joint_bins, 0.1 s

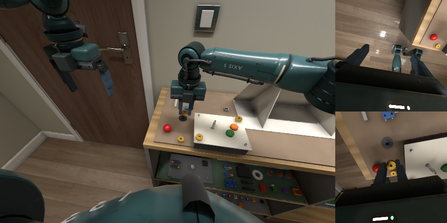R joints 95 11 -94 81 -84 88 -113, 476 5 91, -1 0 -100, 5 -100 0, 24. L joints -23 131 33 111 126 -80 38, 394 289 217, 0 0 -100, 0 -100 0, 110. Torso joints 304. Base. Camera 110 14 436, 71 12 -69, 16 -99 0

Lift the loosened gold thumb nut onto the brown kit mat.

123 126 123 127 124 122 130 42 128 127 127 129 127 129 128 255 130 128 128 128
